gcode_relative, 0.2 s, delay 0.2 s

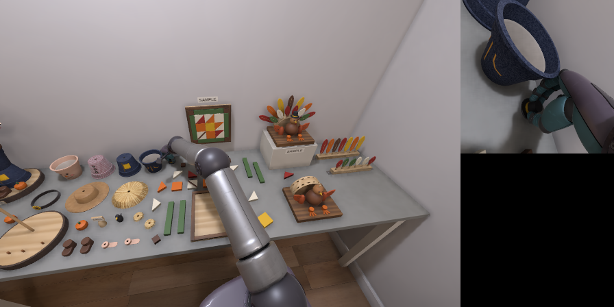R 825 200 21, 23 -9 -97, 81 57 14, 16, tips 15 31 124, 24 61 125, 6 62 125, -10 40 63, -21 39 57. Base. Head -20 40. Camera 24 126 681, 72 -26 -64, -34 -94 0

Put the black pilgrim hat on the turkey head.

G91 G1 X-4.6 Y1.5 Z16.2 A0.0 B0.0 C0.0 S1.1
M100 (ring) 0.1 -0.1 -1.9
M100 (little) -0.6 0.1 -1.5
